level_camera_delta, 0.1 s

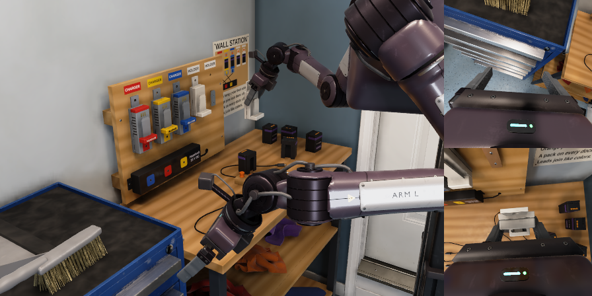R 101 456 1600, -41 86 29, 57 0 82, 58. L -59 501 701, -60 76 23, 34 -1 94, 110. Base. Camera 719, -1 37 93, 100 3 0

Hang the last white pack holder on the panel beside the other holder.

R462466510500500500490 L500500500 B500500500
